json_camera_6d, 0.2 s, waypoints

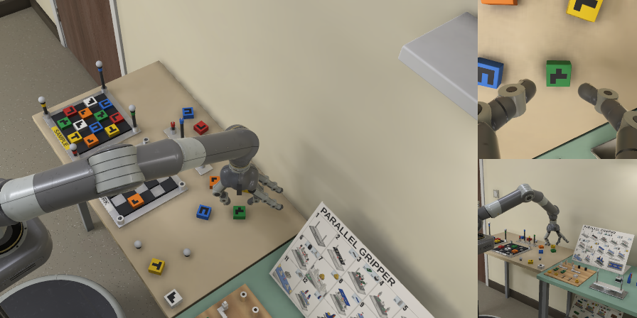R 0 126 1664, -1 61 79, 100 1 0, 50, tips 0 -38 176, 30 125 157, 0 36 178, -30 122 159. Base. Camera 1476, 5 -61 -79
{"arm": {"position": [0.000, 0.126, 1.664], "rotation": [0.005, -0.792, 0.611, 1.000, 0.009, 0.004], "gripper": 0.050, "thumb": [0.000, -0.038, 0.176], "index": [0.030, 0.125, 0.157], "middle": [0.000, 0.036, 0.178], "ring": [-0.030, 0.122, 0.159]}, "base": [0.000, 0.000, 0.000]}

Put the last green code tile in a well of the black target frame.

{"arm": {"position": [0.006, 0.137, 1.676], "rotation": [-0.003, -0.791, 0.612, 1.000, -0.003, 0.001], "gripper": 0.050, "thumb": [0.000, -0.038, 0.176], "index": [0.030, 0.125, 0.157], "middle": [0.000, 0.036, 0.178], "ring": [-0.030, 0.126, 0.156]}, "base": [0.000, 0.000, 0.000]}
